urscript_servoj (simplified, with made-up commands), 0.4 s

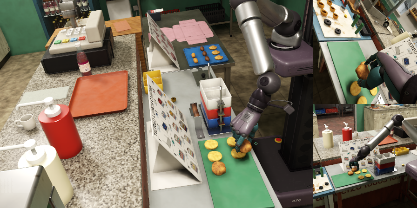R joints -30 58 44 89 83 -46 -93, 411 497 120, 6 -7 -100, 82 57 1, 32, tips 15 14 124, 14 79 125, 6 45 63, -10 42 56, -22 41 51. Torso joints 756. Base. Camera 688 1254 872, 1 -83 -56, -99 7 -13
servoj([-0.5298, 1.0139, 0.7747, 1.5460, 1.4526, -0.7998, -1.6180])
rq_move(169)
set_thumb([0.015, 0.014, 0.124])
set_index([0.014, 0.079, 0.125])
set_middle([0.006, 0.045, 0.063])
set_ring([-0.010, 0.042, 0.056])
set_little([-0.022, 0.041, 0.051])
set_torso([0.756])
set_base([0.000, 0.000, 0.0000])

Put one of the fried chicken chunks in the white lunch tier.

servoj([-0.3212, 0.7501, 0.9276, 1.6832, 1.7008, -0.8167, -1.8410])
rq_move(208)
set_thumb([0.015, 0.026, 0.123])
set_index([0.016, 0.067, 0.124])
set_ring([-0.010, 0.042, 0.057])
set_little([-0.021, 0.041, 0.051])
set_base([0.000, 0.000, -0.0002])
